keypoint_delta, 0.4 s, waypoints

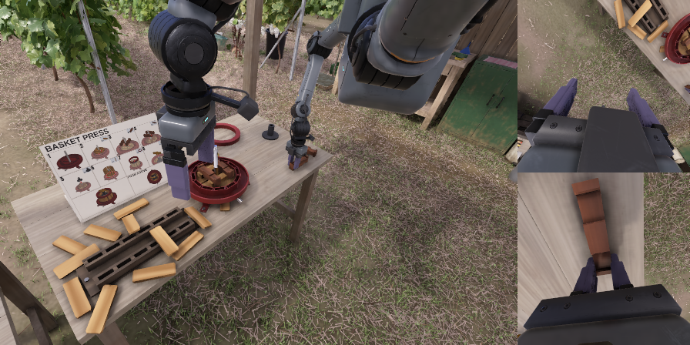R 241 802 1055, 0 100 0, 70 0 -72, 28. L -87 305 360, 0 100 0, 23 0 97, 94. Base. Camera 1610, 5 63 77, 100 -8 0

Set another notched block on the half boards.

R498483496520500481482501521 L500500500 B500500500
